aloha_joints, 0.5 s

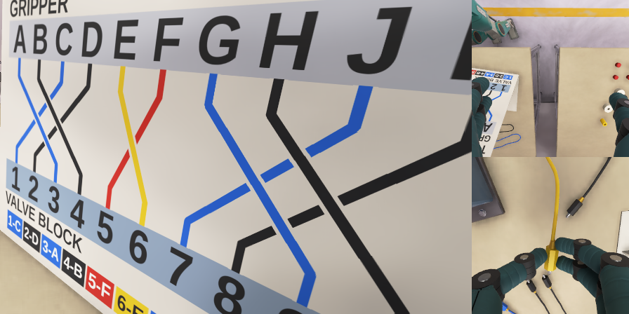R joints 103 67 -95 108 100 -71 -94, 449 -201 109, 3 2 -100, -89 45 -2, 8, tips 0 -12 143, 12 13 145, -12 13 145. L joints 79 116 -37 108 122 -115 -82, 266 449 370, -1 1 -100, 30 95 1, 126, tips 0 75 145, 12 -74 147, -12 -74 147. Torso joints 481. Base. Head 0 36. Camera 196 0 202, 81 0 -58, 0 -100 0
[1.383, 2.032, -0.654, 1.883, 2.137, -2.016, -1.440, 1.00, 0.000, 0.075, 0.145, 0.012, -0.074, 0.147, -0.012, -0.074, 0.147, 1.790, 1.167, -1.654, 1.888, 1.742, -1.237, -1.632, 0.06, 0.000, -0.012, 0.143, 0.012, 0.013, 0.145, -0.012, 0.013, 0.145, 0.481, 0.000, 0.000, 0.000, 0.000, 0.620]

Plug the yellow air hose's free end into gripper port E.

[1.384, 2.032, -0.652, 1.883, 2.137, -2.017, -1.439, 1.00, 0.000, 0.075, 0.145, 0.012, -0.074, 0.147, -0.012, -0.074, 0.147, 1.829, 1.503, -1.665, 1.946, 1.768, -1.347, -1.297, 0.00, 0.000, -0.002, 0.139, 0.012, 0.005, 0.142, -0.012, 0.004, 0.143, 0.481, 0.000, 0.000, 0.000, 0.001, 0.620]
